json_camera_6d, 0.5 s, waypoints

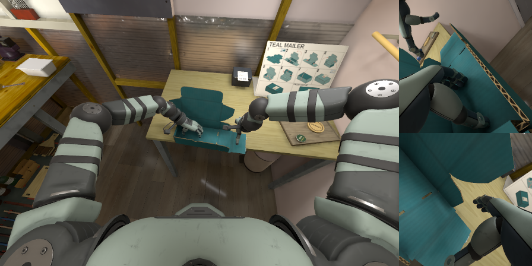R 179 3 696, -4 67 74, 17 -73 66, 81, tips 13 -31 89, 18 110 90, 4 111 91, -10 112 87. L -39 9 760, 1 53 85, -99 -9 7, 70, tips 12 4 104, 18 -80 106, 4 -78 104, -10 -82 102. Base. Head 0 58. Camera 1522, 0 -53 -85
{"right": {"position": [0.179, 0.003, 0.696], "rotation": [-0.984, -0.156, 0.081, 0.170, -0.727, 0.665], "gripper": 0.081, "thumb": [0.013, -0.031, 0.089], "index": [0.018, 0.110, 0.090], "middle": [0.004, 0.111, 0.091], "ring": [-0.010, 0.112, 0.087]}, "left": {"position": [-0.039, 0.009, 0.760], "rotation": [-0.109, 0.846, -0.522, -0.994, -0.087, 0.067], "gripper": 0.070, "thumb": [0.012, 0.004, 0.104], "index": [0.018, -0.080, 0.106], "middle": [0.004, -0.078, 0.104], "ring": [-0.010, -0.082, 0.102]}, "base": [0.000, 0.000, 0.000], "head": [0.001, 1.011]}

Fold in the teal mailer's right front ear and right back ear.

{"right": {"position": [0.181, 0.003, 0.703], "rotation": [-0.984, -0.157, 0.080, 0.170, -0.726, 0.667], "gripper": 0.081, "thumb": [0.013, -0.031, 0.089], "index": [0.018, 0.110, 0.090], "middle": [0.004, 0.111, 0.090], "ring": [-0.011, 0.112, 0.087]}, "left": {"position": [-0.042, 0.017, 0.770], "rotation": [-0.109, 0.840, -0.532, -0.994, -0.092, 0.059], "gripper": 0.071, "thumb": [0.012, 0.002, 0.105], "index": [0.018, -0.081, 0.106], "middle": [0.002, -0.083, 0.106], "ring": [-0.010, -0.082, 0.103]}, "base": [0.000, 0.000, 0.000], "head": [0.001, 1.011]}
